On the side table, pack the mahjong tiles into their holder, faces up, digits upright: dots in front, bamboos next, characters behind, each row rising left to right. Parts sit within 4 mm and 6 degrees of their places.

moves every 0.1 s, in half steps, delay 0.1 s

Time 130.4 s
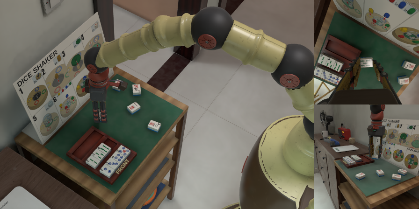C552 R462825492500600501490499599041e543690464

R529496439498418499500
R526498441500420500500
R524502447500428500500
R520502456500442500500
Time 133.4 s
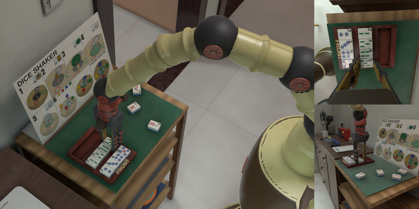C552 R470834472500600500417500556041e543690456

hold
hold
hold
R503488499500502500506
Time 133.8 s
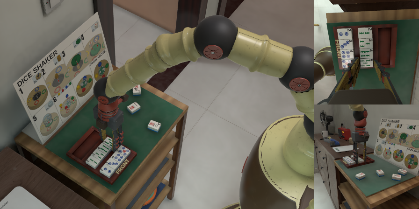C552 R470835472500600500417500556048e543690456

R502472501500504500500
R507462514500518500500
R521464539500548500500
R530476558500572500500
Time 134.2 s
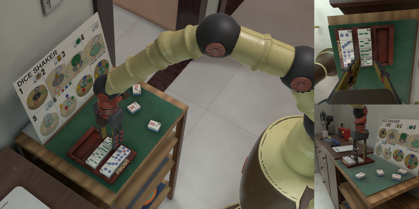C552 R471829474500600500423500564049e546686457

R533488567500580500500
R531494567500582500500
R532498565500582500500
R534498566500584500500
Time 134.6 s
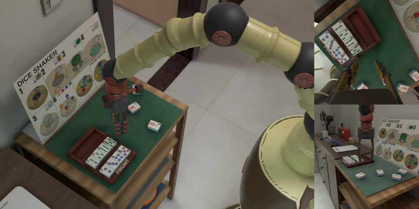C552 R476827486500600500466500594054e549685463

R536496566500584500500
R533496567500582500500
R531498567500582500500
R531502562500576500500
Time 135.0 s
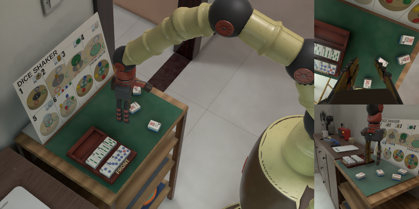C552 R483827501500600499528501596054e553684470

R528504553501566498500
R521506539501552498500
R512508522502534501500
R508508512502518501500
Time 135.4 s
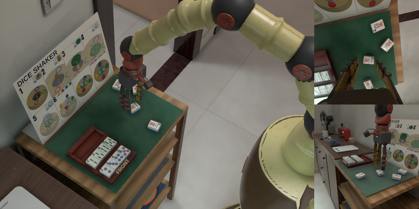C552 R488829512500600499571500570054e555685477

R505504504
hold
hold
hold
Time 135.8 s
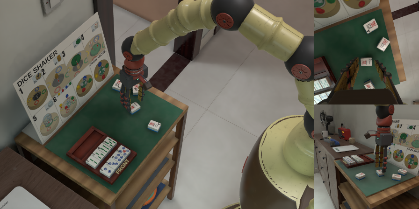C552 R489831514500600500577500564054e555686478

hold
R503498499
hold
hold
R503496499
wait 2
R503506499
R503516497
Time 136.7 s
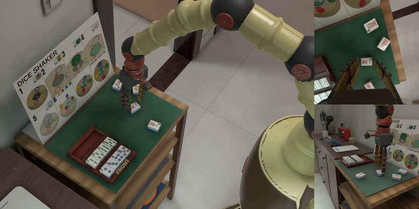C552 R489831513500600500576500564054e554686478

R503524497
R503522499500500500482
R503512499
R502504501
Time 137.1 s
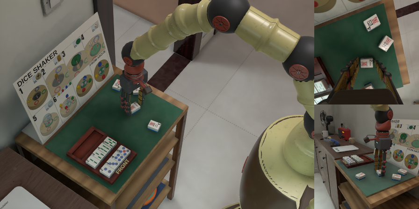C552 R489836513500600500576500564054e553689478

hold
hold
hold
hold
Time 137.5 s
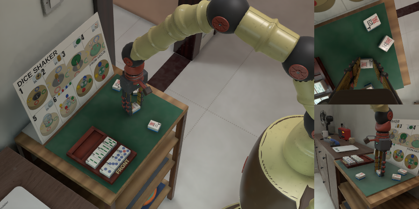C552 R489837513500600500576500564041e553690478

hold
R503496499500500500493
R503496499500500500504
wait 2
R502482501
R501466498499496502500
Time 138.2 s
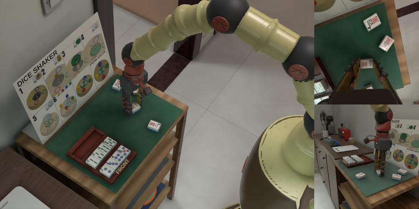C552 R489837513500600500576500564041e553690478

R489446485499478502500
R475438466500458500500
R454454444501440498500
R440482430501428498500
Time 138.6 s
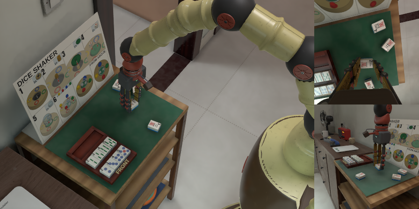C552 R486827510499600500565500576041e555684475

R434498423500424500500
R434498423499424502500
R438494423499424502500
R438494423499424502500
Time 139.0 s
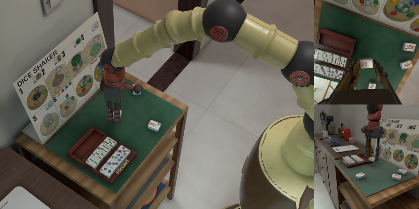C552 R472825494500600500515500599041e548687466

R436494424499424502500
R438498425498424499500
R437496427499426502500
R438496429499428502500
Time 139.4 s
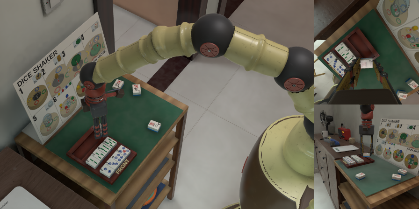C552 R458825477501600500458500591041e540692457

R450498438499438502500
R459502451499450502500
R474504468499468502500
R487506484499484502500
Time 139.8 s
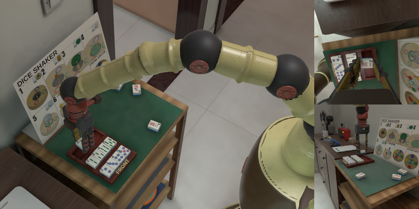C552 R445826462501600500420500559041e533699450

R499506493499494502500
R503504499
hold
hold
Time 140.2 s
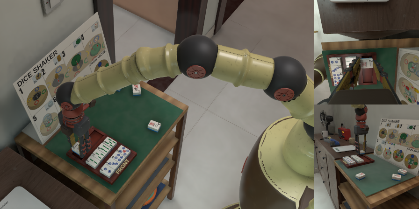C552 R444828461500600500417500556041e533701449

hold
R504500502
R504504502
R504506502
R502506501
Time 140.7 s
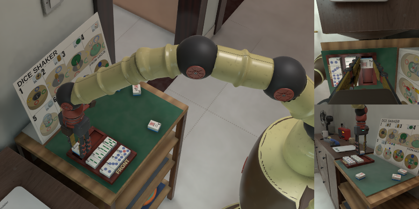C552 R444829461500600500417500556041e533701449

R502506501
R503508499
R503506499
R503506499
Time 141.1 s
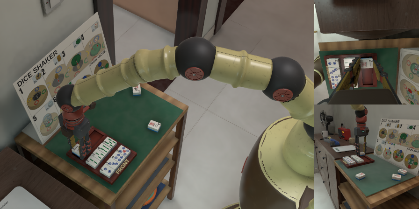C552 R444831461500600500417500556041e532703449

R503506499
R503508499
R502506501
R503506499
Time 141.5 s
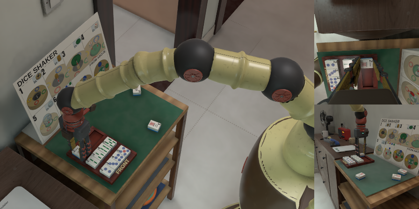C552 R444833461500600500417500556041e531704449

R503502499
hold
hold
R503496499500500500510
R503496499500500500507
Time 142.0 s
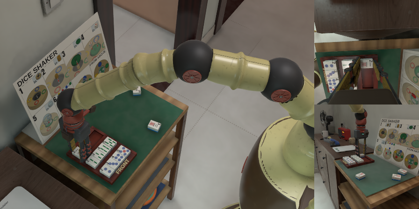C552 R444835461500600500417500556041e531705449

hold
hold
hold
hold
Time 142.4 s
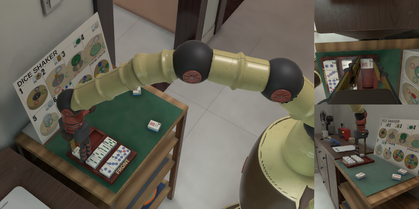C552 R444835460500600500417500556046e531705449

R503492503
R503480503499502502500
R509466504499510502506
R527462513498534499500
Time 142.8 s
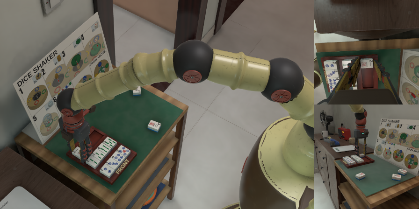C552 R444833460500600500418499557048e532702449

R549468522498560499500
R560480529500574500500
R563490530500578500500
R563496532498578499500
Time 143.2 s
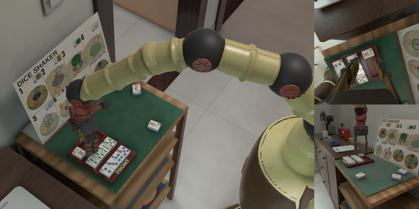C552 R452827464499600500445500583054e537695451

R563498530499578497500
R565498531499580497500
R565498531500580500500
R563496530500578500500
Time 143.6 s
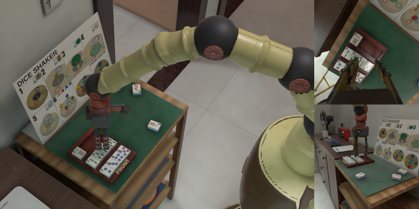C552 R465828471500600500502500600054e544688455

R563496530499578497500
R563496530499580497500
R563496532500580500500
R563496530500578500500
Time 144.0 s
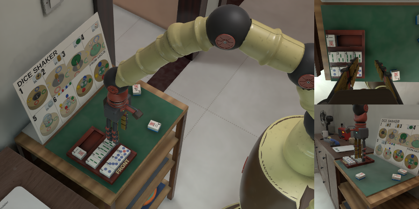C552 R479828478500600500558500582054e551682458

R565498531499578497500
R563498530499578497500
R563496532500578500500
R563498530500578500500
